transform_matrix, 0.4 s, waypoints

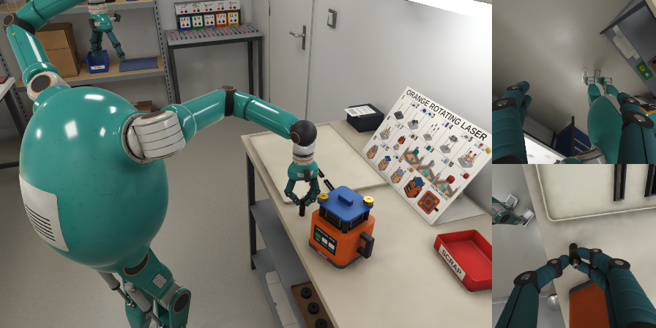R 307 -499 61, 3 -3 -100, 71 -71 4, 8, tips 0 -14 145, 12 12 147, -12 10 146. L 300 300 391, 0 0 -100, 0 -100 0, 126, tips 0 75 145, 12 -74 147, -12 -74 147. Base. Camera -486 -869 772, 67 49 -55, 57 -82 -3
right matrix: 0.707 0.707 0.028 0.307 0.708 -0.706 -0.031 -0.499 -0.002 0.042 -0.999 0.061; gripper: 0.008; thumb: 0.000 -0.014 0.145; index: 0.012 0.012 0.147; middle: -0.012 0.010 0.146
left matrix: 1.000 0.000 -0.001 0.300 0.000 -1.000 -0.001 0.300 -0.001 0.001 -1.000 0.391; gripper: 0.126; thumb: 0.000 0.075 0.145; index: 0.012 -0.074 0.147; middle: -0.012 -0.074 0.147
base: 0.000 0.000 0.000

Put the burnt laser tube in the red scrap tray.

right matrix: 0.653 0.757 0.031 0.314 0.757 -0.652 -0.030 -0.505 -0.003 0.043 -0.999 0.123; gripper: 0.000; thumb: 0.000 -0.006 0.142; index: 0.012 0.005 0.144; middle: -0.012 0.005 0.144
